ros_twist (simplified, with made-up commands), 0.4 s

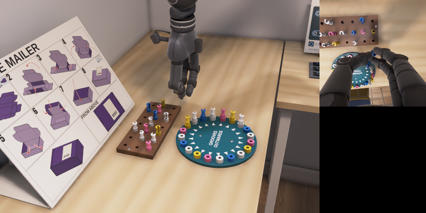R 727 -226 86, 3 -7 -100, -10 -99 6, 0, tips 0 -11 175, 15 10 178, -15 4 176. Base. Camera 477 541 538, 33 -78 -53, -93 -36 -5

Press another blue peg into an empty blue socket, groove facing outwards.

twist: {linear: {x: -0.163, y: 0.044, z: 0.005}, angular: {x: -0.08, y: -0.02, z: -1.43}}
gripper: {position: 0.000}
thumb: {thumb_x: 0.000, thumb_y: 0.000, thumb_z: 0.000}
index: {index_x: 0.000, index_y: 0.000, index_z: 0.000}
middle: {middle_x: 0.000, middle_y: 0.000, middle_z: 0.000}
cmd_vel: {linear: {x: 0.000, y: 0.000}, angular: {z: 0.000}}
